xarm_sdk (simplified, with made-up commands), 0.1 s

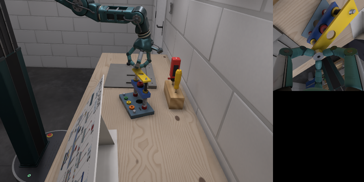R 628 -160 187, -27 -13 -95, -86 -41 30, 27, tips 0 -22 136, 19 11 136, -19 11 136. Base. Camera 580 -1008 547, 6 86 -51, 100 -4 4
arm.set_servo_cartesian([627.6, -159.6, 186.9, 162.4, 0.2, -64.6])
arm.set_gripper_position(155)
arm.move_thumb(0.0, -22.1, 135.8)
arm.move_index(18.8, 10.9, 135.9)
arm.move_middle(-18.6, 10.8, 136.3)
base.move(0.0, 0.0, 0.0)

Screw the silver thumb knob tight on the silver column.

arm.set_servo_cartesian([627.4, -158.1, 186.8, 162.8, 0.0, -89.1])
arm.set_gripper_position(66)
arm.move_thumb(0.0, -19.5, 134.5)
arm.move_index(14.9, 8.9, 133.8)
arm.move_middle(-14.1, 8.5, 133.8)
base.move(0.1, 0.0, 0.0)
